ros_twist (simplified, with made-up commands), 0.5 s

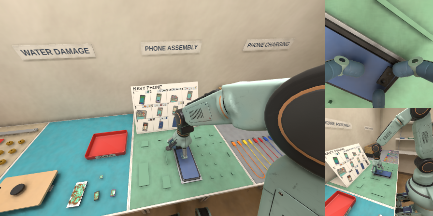R 354 52 24, 0 0 -100, 100 3 0, 41, tips 0 -29 132, 25 14 133, -25 14 133. Base. Camera 64 196 576, 76 -12 -64, -16 -99 0

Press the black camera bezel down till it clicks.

twist: {linear: {x: 0.000, y: 0.000, z: 0.016}, angular: {x: 0.00, y: 0.00, z: 0.00}}
gripper: {position: 0.041}
thumb: {thumb_x: 0.000, thumb_y: 0.000, thumb_z: 0.000}
index: {index_x: 0.000, index_y: 0.000, index_z: 0.000}
middle: {middle_x: 0.000, middle_y: 0.000, middle_z: 0.000}
cmd_vel: {linear: {x: 0.000, y: 0.000}, angular: {z: 0.000}}
